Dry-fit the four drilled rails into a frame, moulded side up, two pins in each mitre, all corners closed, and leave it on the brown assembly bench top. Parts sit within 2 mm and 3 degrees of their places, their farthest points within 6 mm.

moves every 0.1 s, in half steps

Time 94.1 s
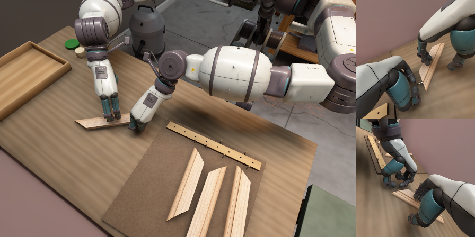C555 R449651365502599490519490402053t521522653i530594655m506595655e435623506 L473659357486598515552495585003t524458633i527425635m509446589e607594344

L516510496m500500504
Rm500502501 L513512507
L509512513
L506512511e506492499
L500510504e498492501
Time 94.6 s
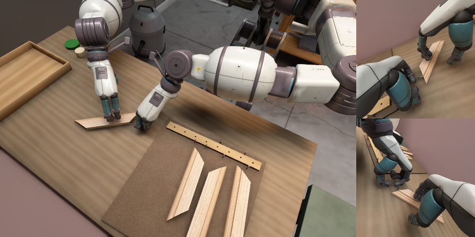C555 R449651365501599490519490402053t521522653i530594654m506595654e435623506 L477660360486598514552495585003t524459633i526424636m509446592e610594343

Ri500503501m500501501 L494508501
L491508500
Rm500501501 L490508499
Rm500501502 L492508498
hold
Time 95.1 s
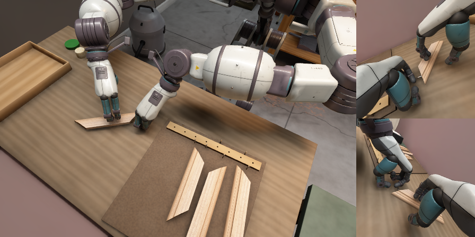C555 R449651365501599490519490402052t521522653i530594654m506595654e435623506 L476660361486598515552495585003t524459633i527425635m509446592e609594343

hold
Rm500501502
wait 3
L494508497
Ri501504502
L494508497
L494508497
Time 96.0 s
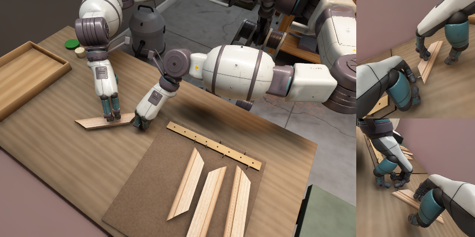C555 R449651365501599490519490402052t521522653i530594655m506595655e435623506 L476660361486598515552495585003t524459633i527425635m509446592e609594343

L492508498
L492508498
hold
L494508497
Li500501500
Ri500505500
Rm500501501
hold
L494506497i500499500
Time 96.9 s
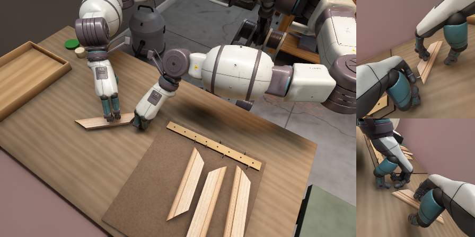C555 R449651365501599490519490402052t521522653i530594654m506594654e435623506 L475660361486598515552495585003t524459633i527425635m509446592e608594343

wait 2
Ri501505501 L493508495
L490508494
L490508494i500500501
L488508495
hold
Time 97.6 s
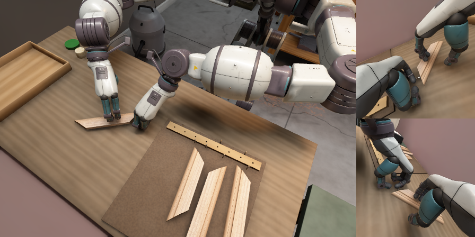C555 R449651365501600490519490402052t521522653i530594654m506594654e435623506 L475660361486598515552495585003t524459633i527426635m509446592e608594343

Ri501505502 L488508500
Li500498501
Rm501501502
Rm501501501
Li500498501
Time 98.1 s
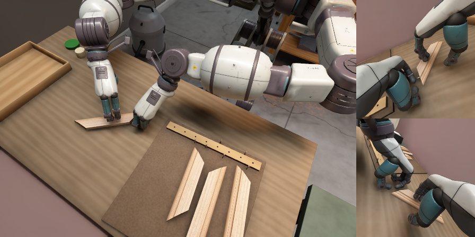C555 R449651365501599490518490402052t521522653i530594655m506595655e435623506 L474660361485598515552495585003t524459633i527425635m509446592e607595343

Li499498502
hold
Li499497502
Ri500505501
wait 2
Ri500506500 L493508495
L494508494
Rm500500501 L492508498
L488508500i500498500
L487508501
Rm500500501 L487508501
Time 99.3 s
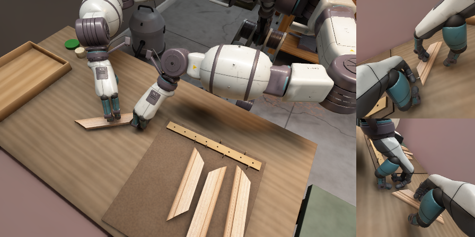C555 R449651365501600490519490402052t521522653i529594654m506594654e435623506 L474660361485598515552495585004t524459633i526424636m509446592e607595344

L488508502
Ri501506502
Li500500501
Li500501501
hold
Li500502500
Rm499500502
Ri502506502
Li500502500
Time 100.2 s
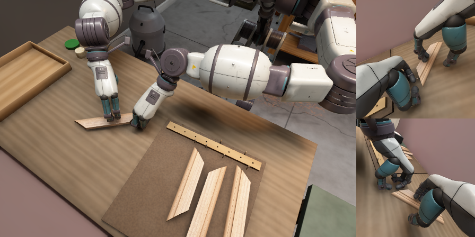C555 R449651365501600490519490402052t521522653i529594655m506594655e435623506 L474660361485598515552495586004t524459633i526423636m509446592e606595344

L489508501
Ri502507501 Li500502499
Rm500501501 Li500502499
hold
hold
Ri502507501 L490508503i500502500
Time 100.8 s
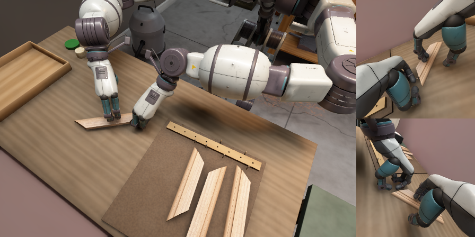C555 R449651365501599490519490402052t521522653i530594655m506594655e435623506 L474660361485598515552495585003t524459633i526424635m509446592e606595344

L489510504
Rm499500501 L489510504
L489510504
L487510505
Ri502508501 L485510506
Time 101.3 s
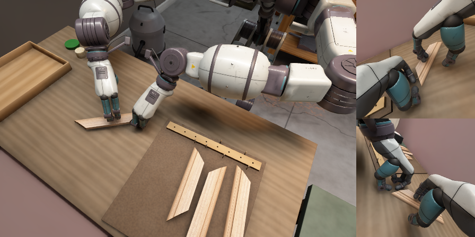C555 R449651365501600490518490402052t521522653i530594655m506594655e435623506 L473660362485598515552495586003t524459633i527425635m509446592e606595344

hold
L487510505
Rm499501501
Ri501503501m500502501 Li500499500
Ri500501500 Li500499501
